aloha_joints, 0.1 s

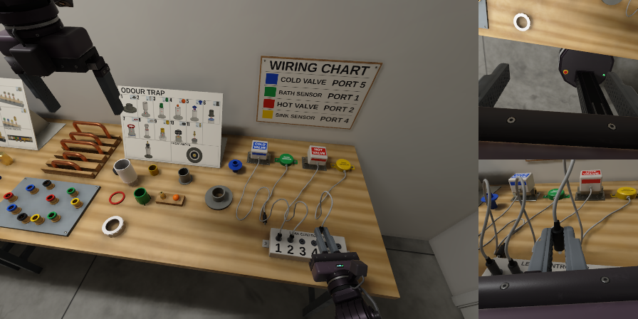R joints 8 59 -88 115 72 -13 -144, 405 -207 121, 97 11 -20, 11 -99 0, 12. L joints -16 146 30 98 -83 53 125, 449 304 486, 0 0 -100, 0 -100 0, 110. Torso joints 856. Base. Camera 132 5 715, 67 4 -74, 7 -100 0
[-0.278, 2.549, 0.527, 1.702, -1.450, 0.919, 2.177, 1.00, 0.131, 1.035, -1.527, 2.013, 1.250, -0.224, -2.515, 0.11, 0.856, 0.000, 0.000, 0.000]

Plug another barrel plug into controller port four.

[-0.279, 2.550, 0.527, 1.700, -1.450, 0.919, 2.176, 1.00, 0.085, 0.932, -1.510, 1.839, 1.288, -0.126, -2.464, 0.00, 0.855, 0.000, 0.000, 0.000]
